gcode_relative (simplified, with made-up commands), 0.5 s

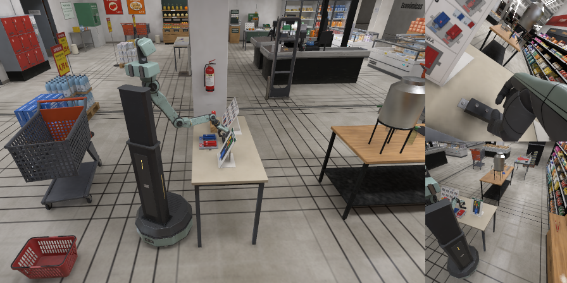R 537 -456 911, 0 0 -100, 29 -96 0, 5, tips 22 39 128, 24 74 131, 8 52 89, -13 48 80. Base. Camera -1429 -1126 2133, 79 32 -52, 37 -93 0

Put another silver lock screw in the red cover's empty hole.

G91 G1 X0.5 Y-0.3 Z-4.5 A0.0 B0.0 C0.0 S5.0
